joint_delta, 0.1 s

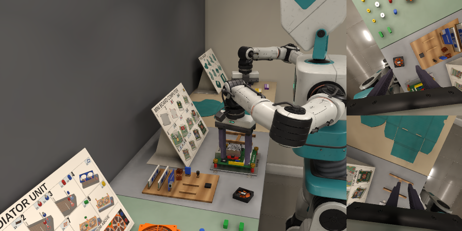R joints 97 71 -87 122 -83 97 128, 370 -310 168, 0 0 -100, -97 -23 0, 26. L joints 108 71 -100 131 103 -88 -47, 328 259 161, -2 -8 -100, 96 -28 0, 80. Torso joints 397. Base. Camera 190 1304 722, 31 -88 -36, -95 -32 -3

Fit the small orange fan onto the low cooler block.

R500500500499500500500499 L466520485517470532494500
